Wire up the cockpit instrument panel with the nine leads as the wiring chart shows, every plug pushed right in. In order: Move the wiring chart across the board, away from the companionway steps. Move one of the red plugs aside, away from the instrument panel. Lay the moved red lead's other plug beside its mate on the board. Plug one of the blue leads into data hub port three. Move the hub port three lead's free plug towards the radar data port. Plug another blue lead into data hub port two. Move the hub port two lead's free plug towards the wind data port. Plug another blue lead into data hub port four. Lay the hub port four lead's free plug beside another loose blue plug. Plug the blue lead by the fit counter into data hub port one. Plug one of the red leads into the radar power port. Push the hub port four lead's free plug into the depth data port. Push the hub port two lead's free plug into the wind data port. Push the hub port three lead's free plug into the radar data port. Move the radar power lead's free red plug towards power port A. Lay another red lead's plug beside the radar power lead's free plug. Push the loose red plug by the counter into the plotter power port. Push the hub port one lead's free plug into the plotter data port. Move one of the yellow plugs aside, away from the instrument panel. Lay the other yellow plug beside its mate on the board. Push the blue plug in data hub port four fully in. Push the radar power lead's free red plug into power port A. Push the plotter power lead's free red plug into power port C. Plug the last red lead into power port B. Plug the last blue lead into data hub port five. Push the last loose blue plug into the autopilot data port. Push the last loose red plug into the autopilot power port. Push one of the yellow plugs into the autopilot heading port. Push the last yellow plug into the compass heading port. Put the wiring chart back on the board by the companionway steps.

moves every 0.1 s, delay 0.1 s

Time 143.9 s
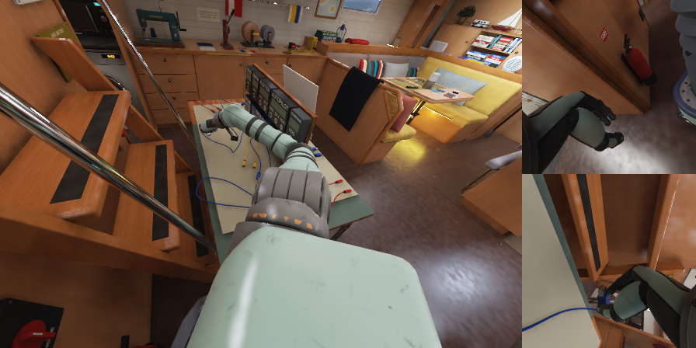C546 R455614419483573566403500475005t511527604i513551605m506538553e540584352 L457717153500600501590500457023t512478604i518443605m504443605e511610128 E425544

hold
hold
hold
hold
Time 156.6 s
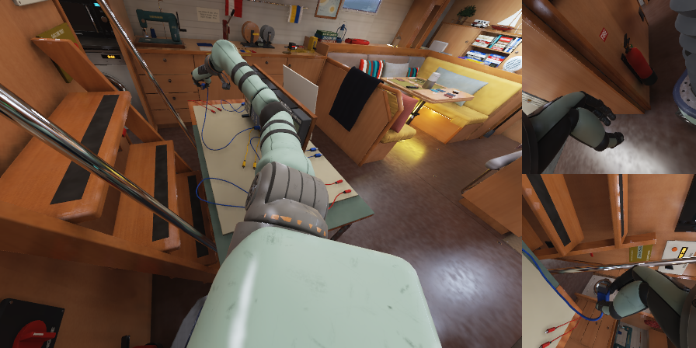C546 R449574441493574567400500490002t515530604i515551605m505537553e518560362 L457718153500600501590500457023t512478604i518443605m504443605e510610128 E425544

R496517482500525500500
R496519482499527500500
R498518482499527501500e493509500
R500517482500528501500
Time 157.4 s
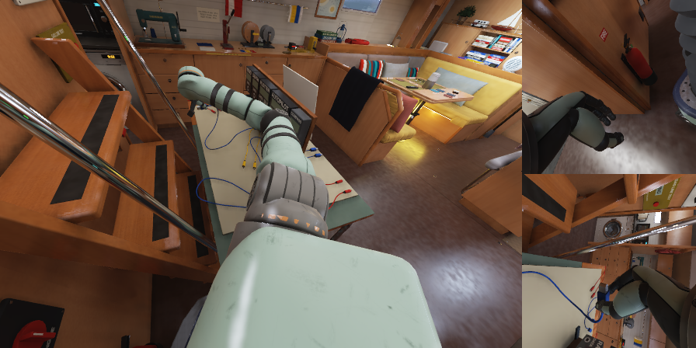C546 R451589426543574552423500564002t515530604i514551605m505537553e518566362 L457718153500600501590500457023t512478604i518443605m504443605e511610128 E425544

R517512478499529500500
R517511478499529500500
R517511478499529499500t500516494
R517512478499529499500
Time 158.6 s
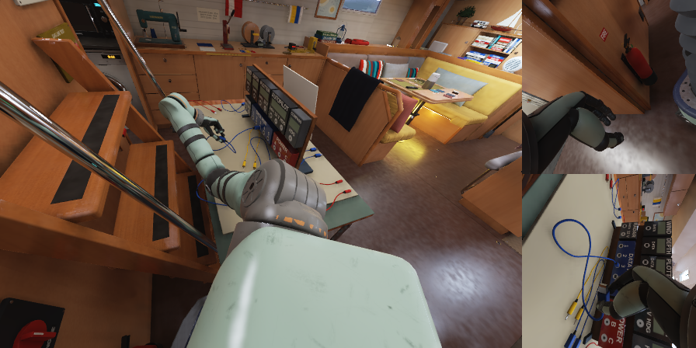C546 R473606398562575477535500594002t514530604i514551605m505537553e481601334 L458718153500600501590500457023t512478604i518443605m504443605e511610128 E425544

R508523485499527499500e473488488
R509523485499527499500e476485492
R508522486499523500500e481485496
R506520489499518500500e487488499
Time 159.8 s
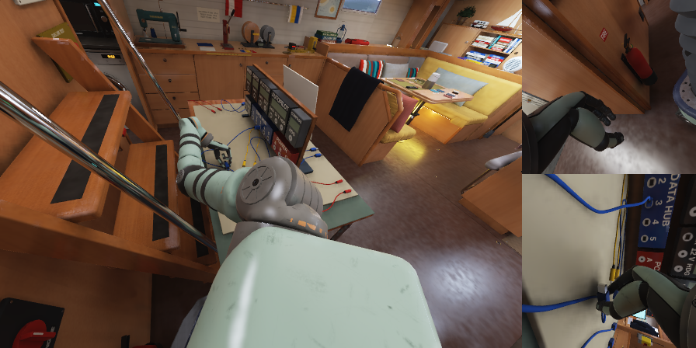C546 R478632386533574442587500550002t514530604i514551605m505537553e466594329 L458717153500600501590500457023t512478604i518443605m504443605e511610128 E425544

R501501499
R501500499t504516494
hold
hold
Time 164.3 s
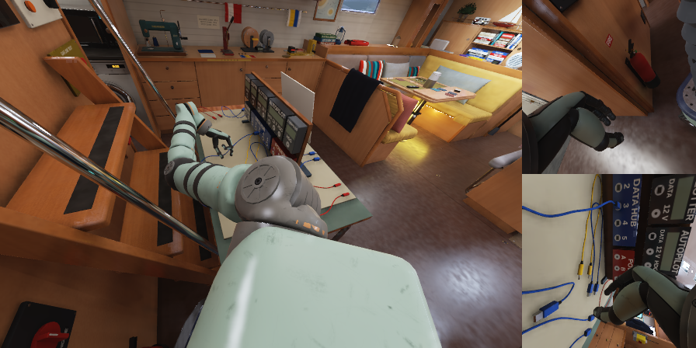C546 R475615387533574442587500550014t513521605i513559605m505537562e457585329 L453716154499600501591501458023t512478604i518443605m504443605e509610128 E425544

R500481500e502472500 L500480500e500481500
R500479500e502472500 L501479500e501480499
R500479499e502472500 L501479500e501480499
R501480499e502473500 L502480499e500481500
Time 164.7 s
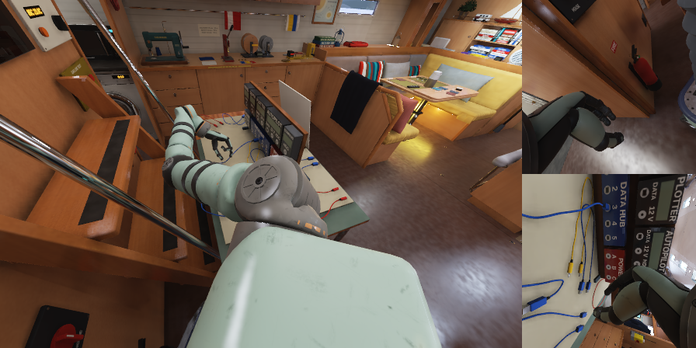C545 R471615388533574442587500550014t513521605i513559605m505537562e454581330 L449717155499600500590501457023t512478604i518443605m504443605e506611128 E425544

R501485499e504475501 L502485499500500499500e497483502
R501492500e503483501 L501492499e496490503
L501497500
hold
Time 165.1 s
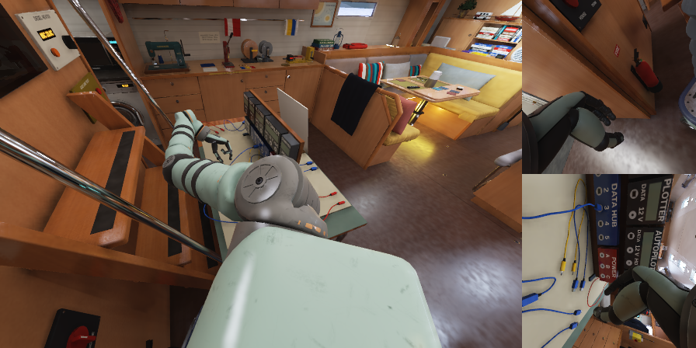C545 R468618389533574442587500550014t513521605i513559605m505537562e452579331 L447719156500600501591500458023t512478604i518443605m504443605e502613130 E425544

hold
R500497499
hold
R501499501501497500500
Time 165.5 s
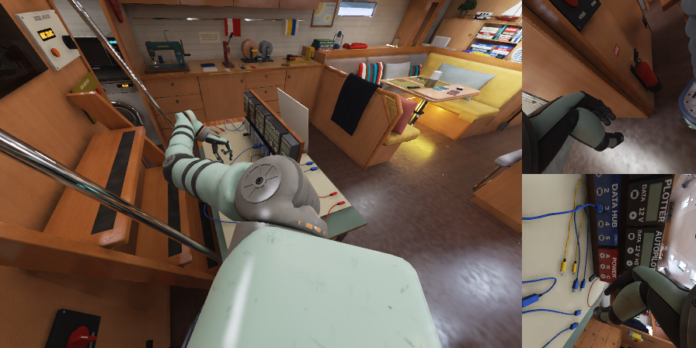C545 R468618389533574442587500550014t513521605i513559605m505537562e453579331 L447719155500600500591500458023t512478604i518443605m504443605e502613130 E425544

R502500505501493501500
R504503510501488502500
R505506515502482503500
R506507519503476503500
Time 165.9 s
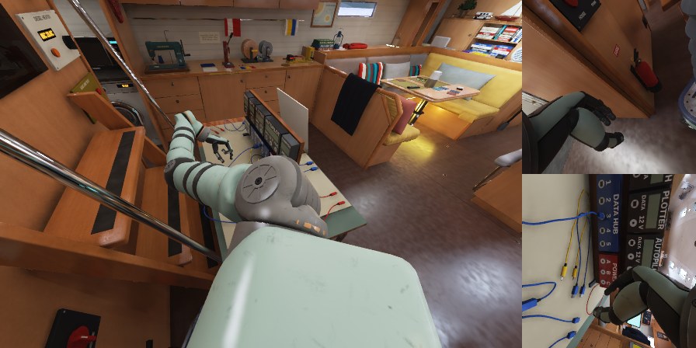C545 R469619392538575446581501559014t513521605i513559605m505537562e454583330 L447719156500600500591500458023t512478604i518443605m504443605e502613130 E425544

R506507520504474504500
R506509517504474505500
R506510513504474506500
R503512503504475509500
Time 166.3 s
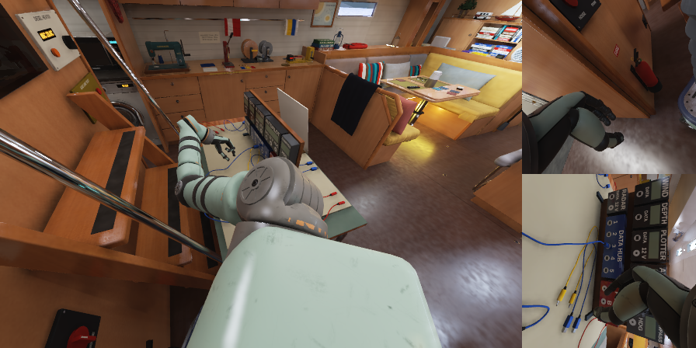C545 R471624401550580467554501584014t513521605i513559605m505537562e459595325 L447719155500600500591500458023t512478604i518443605m504443605e502613130 E425544

R500514490504477513500
R497516477503480516500
R495518468503482519500
R494519465502483520500e522528456
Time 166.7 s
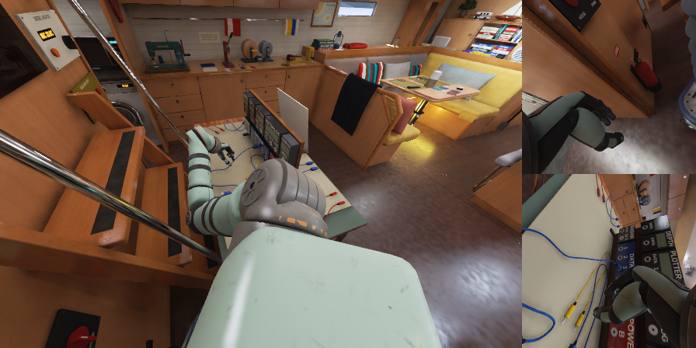C545 R471631398542590488521503598014t513521605i513559605m505537562e465609311 L447719155500600500591500458023t512478604i518443605m504443605e502613130 E425544

R495520465502483520500e533528461
R497521469501485518500e539525467
R500522475501488515500e542521475
R504524485500492511500e541517484
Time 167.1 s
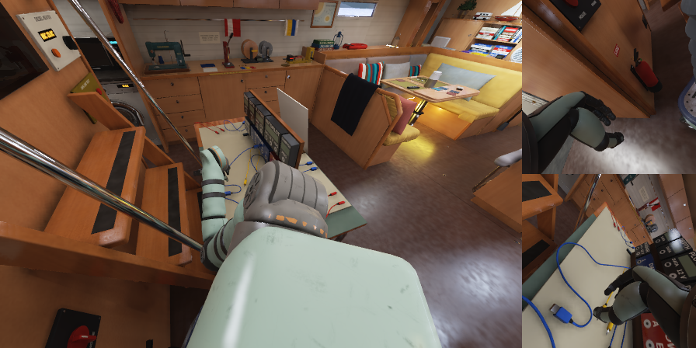C545 R468639385519598499497501600014t513521605i513559605m505537562e478621294 L447719156500600501591500458023t512478604i518443605m504443605e502613130 E425544

R507525493499496506500e536512494
R507520498499498503500e527508499
R506514501e518505501
R503508501e510502502
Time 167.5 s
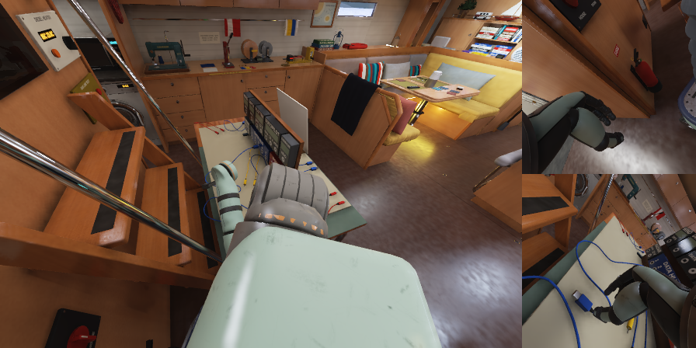C545 R469650379505600501485499599014t513521605i513559605m505537562e493627290 L447719156500600501591500457023t512478604i518443605m504443605e502613130 E425544

Re504501501
hold
hold
hold
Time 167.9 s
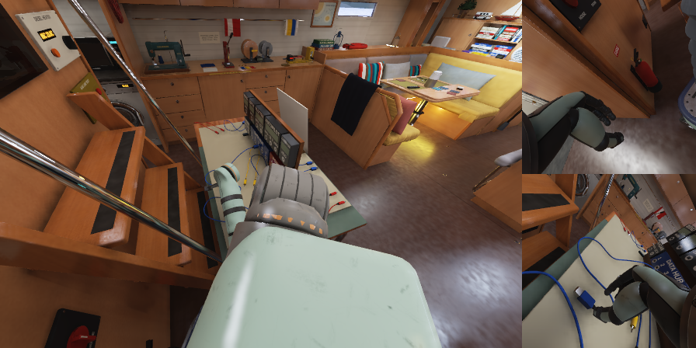C545 R470652379505600501485500599014t513521605i513559605m505537562e496627290 L447719156500600501591500458023t512478604i518443605m504443605e502613130 E425544

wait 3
R499499501
hold
hold
R498502500
R495505500e507501503
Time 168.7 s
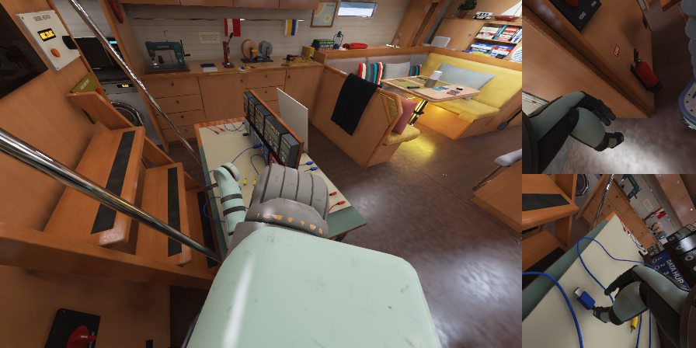C545 R469652380505600501485500599014t513521605i513559605m505537562e496627290 L447719156500600501591500458023t512478604i518443605m504443605e502613130 E425544

R493509500e512502505
R492512499e513502505
R494512499e512501505
R496510500e510501504
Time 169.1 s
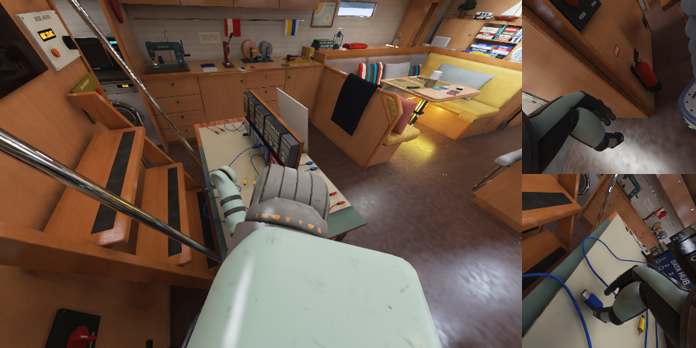C545 R467657379505600501485500599014t513521605i513559605m505537562e500628292 L447719156500600501591500458023t512478604i518443605m504443605e502613130 E425544

R498507500e509501504
R500504500e508501504
R500502500
hold
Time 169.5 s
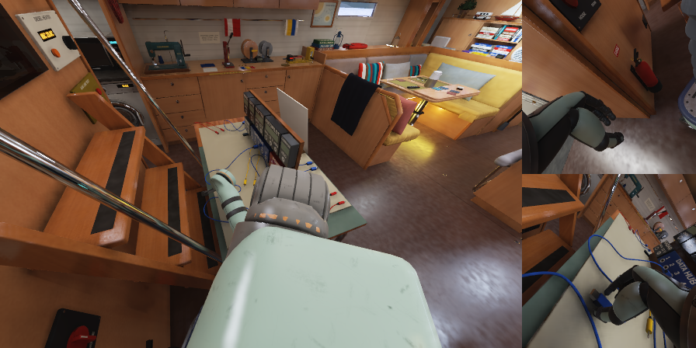C545 R466660379505600501485500599014t513521605i513558605m505537562e504628293 L447719156500600501591500458023t512478604i518443605m504443605e502613130 E425544

Rt499499500i499500500
Rt499501500i499498500
Rt500506499i500495499
Rt501512497i502488497m500500497
Rt501516496i502485496
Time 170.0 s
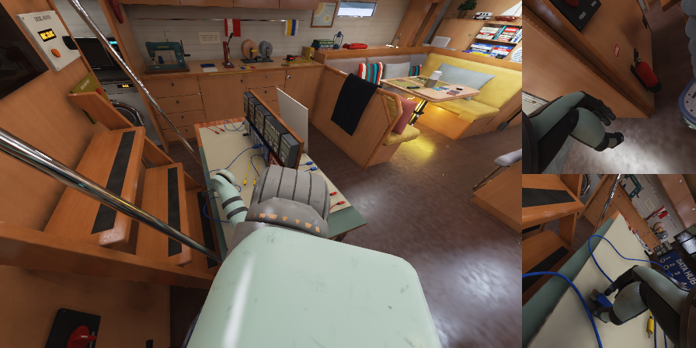C545 R465660379505600501485500599014t513521604i513558605m505537562e504628294 L447719156500600501591500458023t512478604i518443605m504443605e502613130 E425544

Rt500498501i500503501m500500501
Rt500494502i499507502m500500502
Rt500501500i500499500
Rt501509497i501490497m500500498
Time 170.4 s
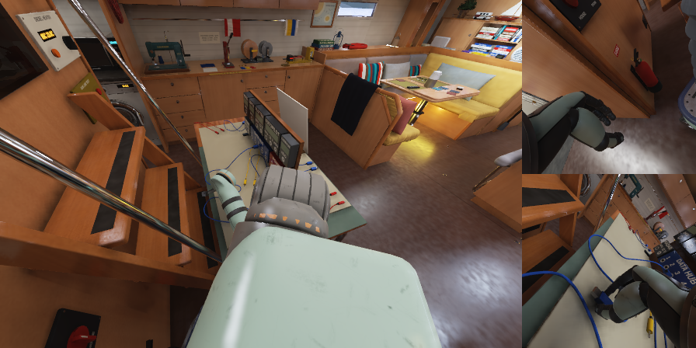C545 R465660379505600501485500599008t513525604i513555605m505537562e504628294 L447719156500600501591500458023t512478604i518443605m504443605e502613130 E425544

Rt501515495i502484495
Rm500500497
Rm500500497
Rt501514496
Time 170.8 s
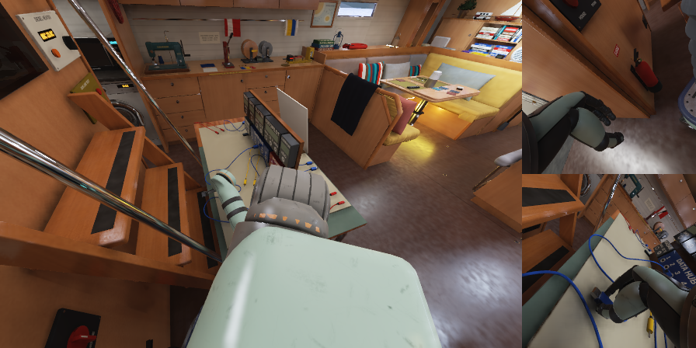C545 R466660379505600501485500599004t513527604i514550604m505537558e504628294 L447719156500600501591500458023t512478604i518443605m504443605e502613130 E425544

Rm500500497
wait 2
R500496501t501514495m500500498e503500502
R500492501500499499500e506500505
R500486501500497499500e509500508
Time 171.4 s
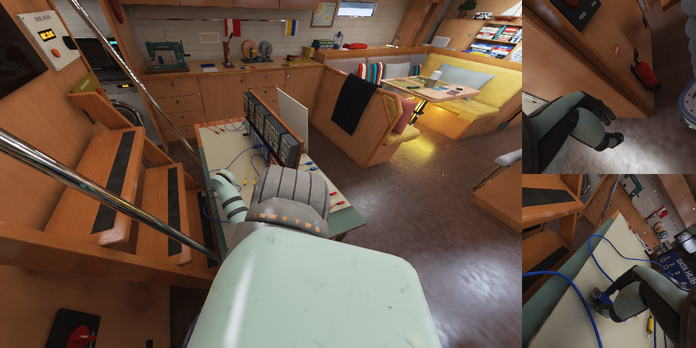C545 R466660379505600501485500599004t513527604i513551604m505537555e505628294 L447719156500600501591500458023t512478604i518443605m504443605e502613130 E425544

R500480501500493500500m500501498e514500513
R499476502500486501500e525498521
R498475504500479501500e536495530
R498475505500473500500e543489538
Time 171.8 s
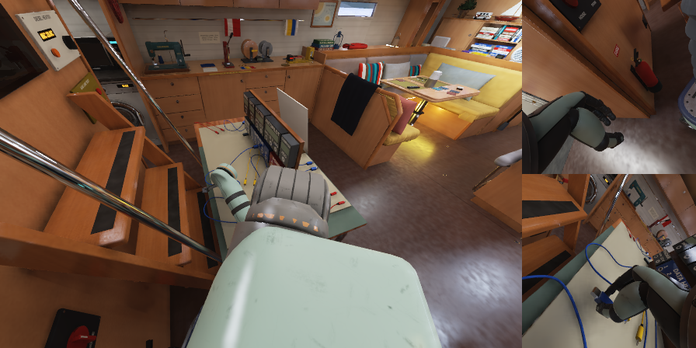C545 R466652380505600502474500596004t513528604i513551604m506538553e512628300 L447719156500600501591500458023t512478604i518443605m504443605e502613130 E425544

R499475504499470500500e539486537
R499476504499469500500
R499479503499469500500
R499484501499469501500
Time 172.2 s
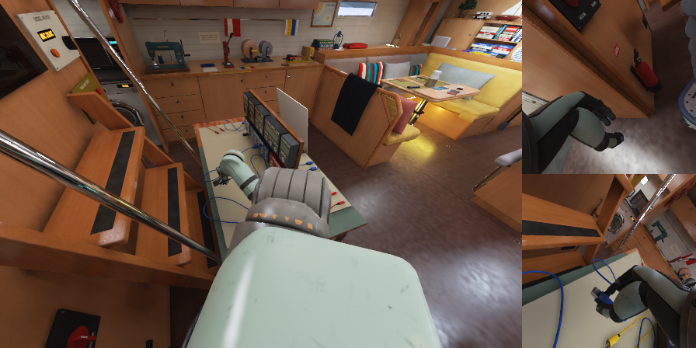C545 R465642381505600504436500577004t513528604i513551604m506538553e527623315 L447719156500600501591500458023t512478604i518443605m504443605e502613130 E425544

R500489499499469501500
R501493497500469501500
R502495496500469501500e511487516
R501496497499470500500e506488516
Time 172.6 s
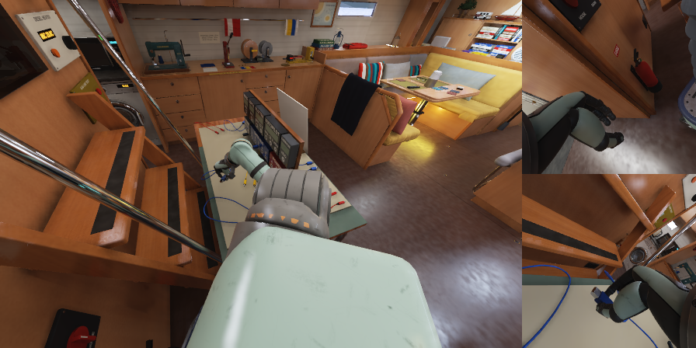C545 R465638381503600505408500539004t513528604i513551604m506538553e536616324 L447719156500600501591500458023t512478604i518443605m504443605e502613130 E425544

R500496497499470500500e503487517
R501496496500469500500e501487517
R501497496500469500500e499487517
R501497496499470500500e496487518
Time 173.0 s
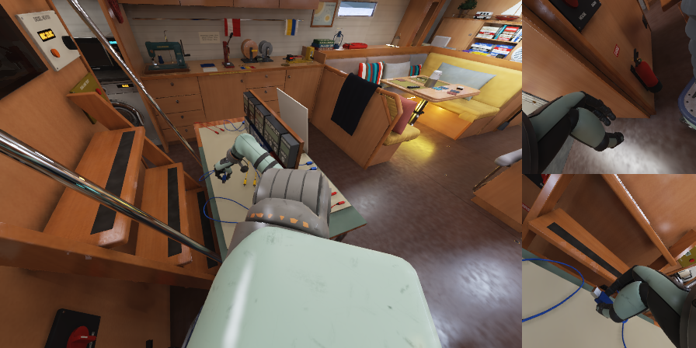C545 R465636379500600506400500493004t513528604i513551604m506538553e538610331 L447719155500600500591500458023t512478604i518443605m504443605e502613130 E425544

R502498496499470500500
R503501497500470500500
R504503499500470500500
R505506499499470499500
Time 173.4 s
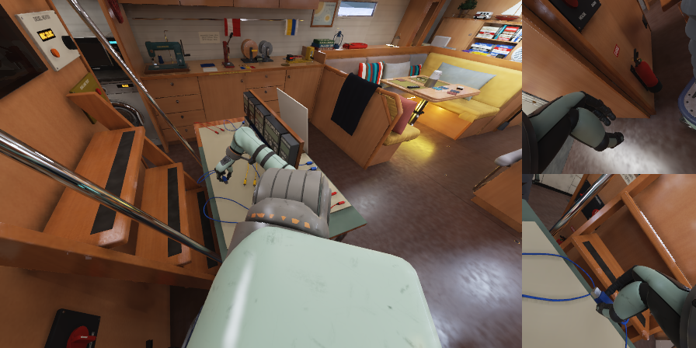C545 R466636378498600505411500454004t513528604i513551604m506538553e536604339 L447719156500600500591500458023t512478604i518443605m504443605e502613130 E425544

R506507500500470499500e486490514
R507508500500470500500e485492512
R507508500500470500500e485491512
R507508500500470499500e484490511
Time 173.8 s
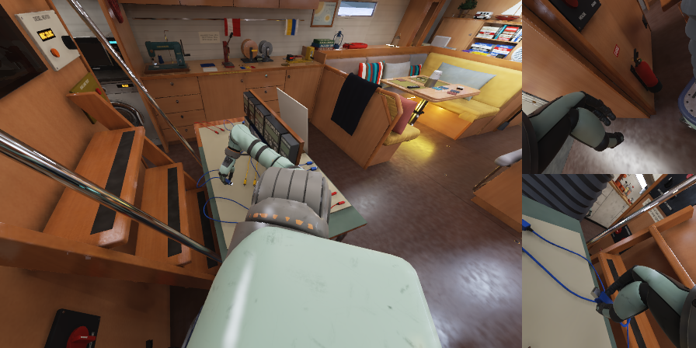C545 R469640378495600503446500416004t513528604i513551604m506538553e530600345 L447719155500600500591500458023t512478604i518443605m504443605e502613130 E425544

R507508500500470499500
R506508500500472500500
R505509500501476500500e490492508
R503510500501482499500e492494506
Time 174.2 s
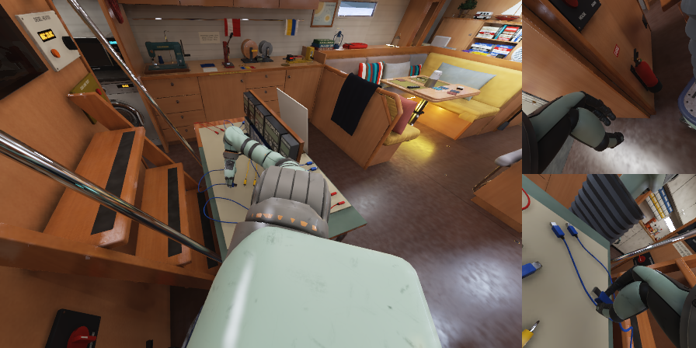C545 R473645378494600500489499401004t513528604i513551604m506538553e523596350 L447719155500600500591500458023t512478604i518443605m504443605e502613130 E425544

R502511499500489499500e493498503
R501513499500495500500e495501500
R500513499
R500513499
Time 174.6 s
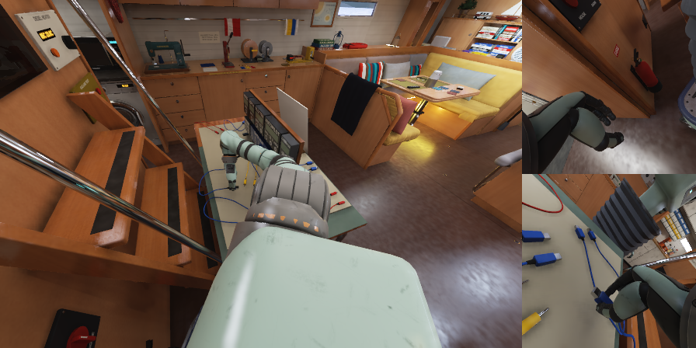C545 R474651378495600499508500400004t513528604i513551604m506538553e520595351 L447719155500600500591500458023t512478604i518443605m504443605e502613130 E425544

R500513500
R500513500
R500511499
R499508499
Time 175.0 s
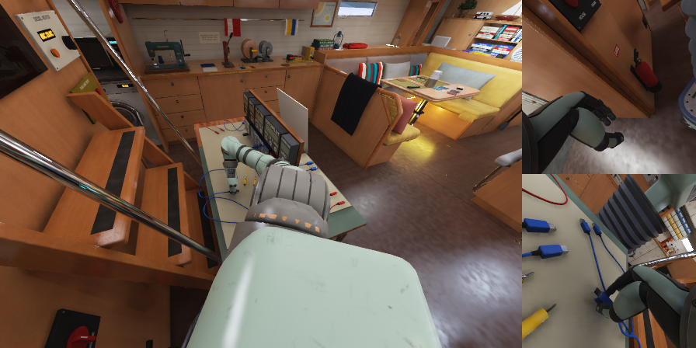C545 R474657378494600499508499400004t513528604i513551604m506538553e517598349 L447719155500600500591500458023t512478604i518443605m504443605e502613130 E425544

R499504499
R500501499
hold
hold
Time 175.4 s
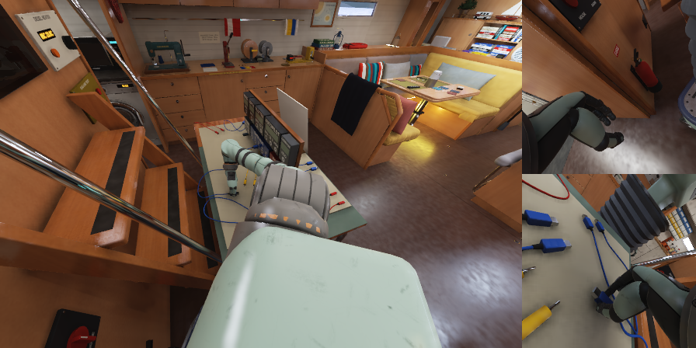C545 R474660378495600499508500400004t513528604i513551604m506538553e516599348 L447719155500600500591500458023t512478604i518443605m504443605e502613130 E425544

Rt502513496i502487495
hold
hold
hold
hold
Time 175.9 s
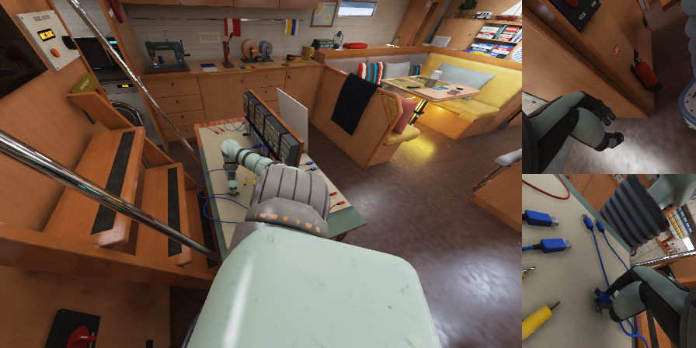C545 R474660378495600499508500400004t513528604i513551604m506538553e516599348 L447719155500600500591500458023t512478604i518443605m504443605e502613130 E425544

R500498499
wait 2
Rt501510497i501490497
Rt500503499i500497499
Rt500499500i500501500
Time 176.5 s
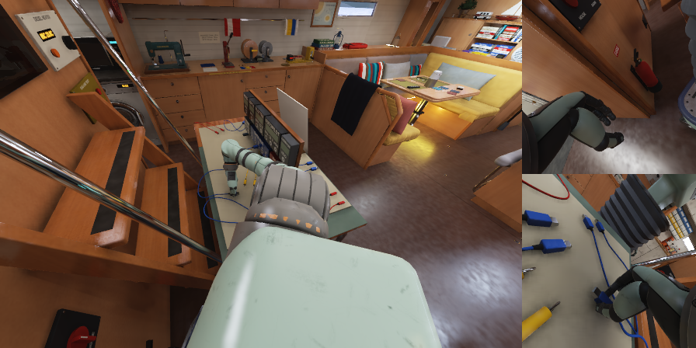C545 R474660378495600499508500400005t513527604i513551605m506538553e516599348 L447719155500600500591500458023t512478604i518443605m504443605e502613130 E425544

Rt500499500i500501500
Rt500498500i500502500
Rt500498500i500502500
Rt500497500i500503500
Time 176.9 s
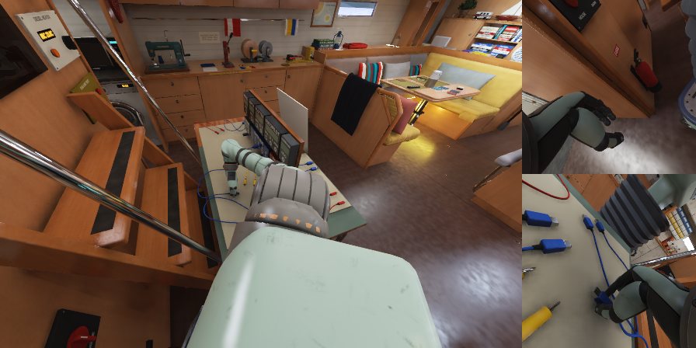C545 R474660378495600499508500400008t513525604i513554605m506538553e516599348 L447719155500600500591500458023t512478604i518443605m504443605e502613130 E425544

Rt500497500i500502500m500500501
Rt500497500m500499504
Ri500502500m500500505
R500497499t500498500m500500505
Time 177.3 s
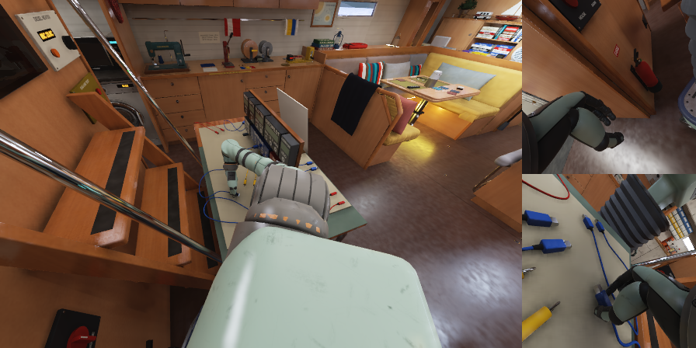C545 R474660378495600499508500400012t513522604i513556605m506537555e516599348 L447719155500600500591500458023t512478604i518443605m504443605e502613130 E425544

R500490499
R499482499
R499472499500501500500m500500502
R499466499500503500500
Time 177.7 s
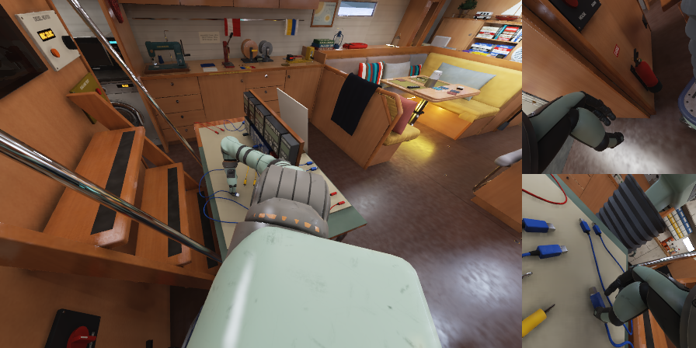C545 R474655378495600500508500400014t513521604i513558605m506537559e518597349 L447719155500600500591500458023t512478604i518443605m504443605e502613130 E425544

R497470498500510502500
R495478498501518503500m500500502
R493485497501524504500e518507492
R491490497501528505500
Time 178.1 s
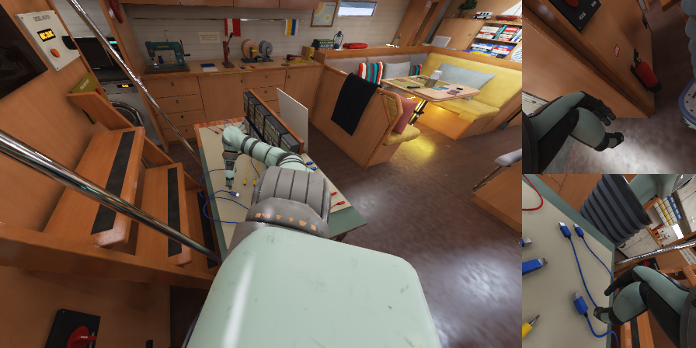C545 R472643377492600503488502401014t513521604i513558605m506537561e526592352 L447719155500600500591500458023t512478604i518443605m504443605e502613130 E425544

R491491497501530505500
R491491496502531505500m500499501
R491492496502530505500
R491492496502530505500e515518478
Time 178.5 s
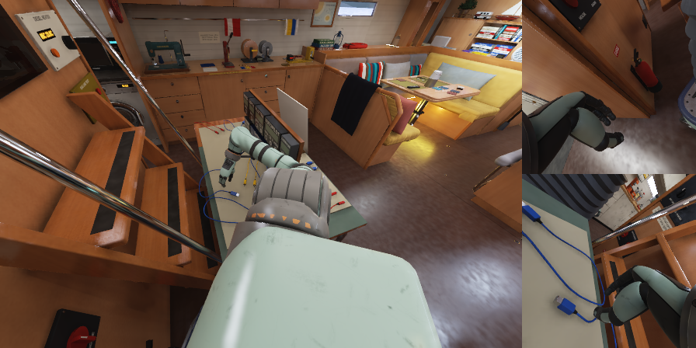C545 R468640376488599511445502417014t513521604i513558605m506537562e535598345 L447719155500600500591500458023t512478604i518443605m504443605e502613130 E425544

R494493497504530504500e514519475
R497495497506529503500
R499497497508529502500
R500499498509529501500
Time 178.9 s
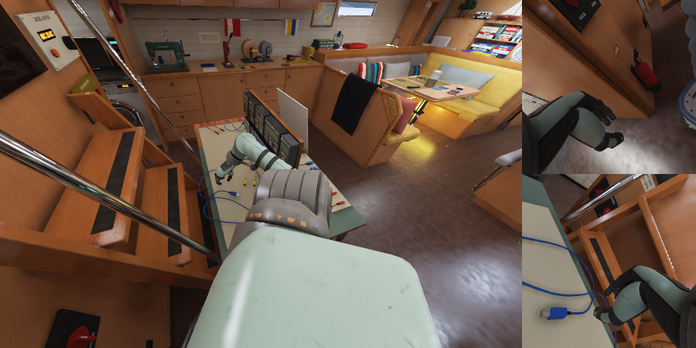C545 R466638376491597523413503450014t513521604i513558605m506536562e541605335 L447719155500600500591500458023t512478604i518443605m504443605e502613130 E425544

R501499498510529500500e503519471
R501499498510529500500
R501500499510528500500
R500500499509528499500e485522471
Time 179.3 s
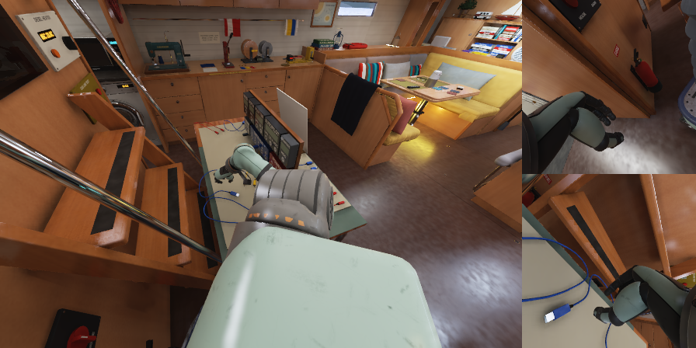C545 R467638376502593536401507488014t513521604i513558605m506536562e543613323 L447719156500600500591500458023t512478604i518443605m504443605e502613130 E425544

R500500499509529499500
R500500499510530499500
R500500499510529499500
R500500499509528499500e473513477
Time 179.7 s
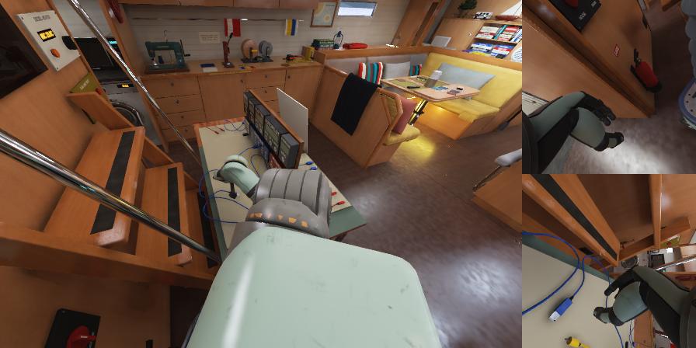C545 R468638376522587544408504538014t513521604i513558605m506536562e535622310 L447719156500600500591500458023t512478604i518443605m504443605e502613130 E425544

R500500499508523499500e482507489
R499500499506516498500e491502498
R499500500503508499500
hold
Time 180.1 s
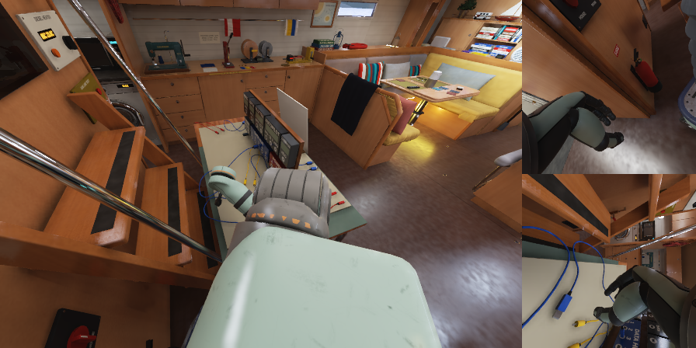C545 R469638376537582544424500564014t513521604i513558605m506536562e528626304 L447719156500600501591500458023t512478604i518443605m504443605e502613130 E425544

hold
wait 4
R500500501
hold
hold
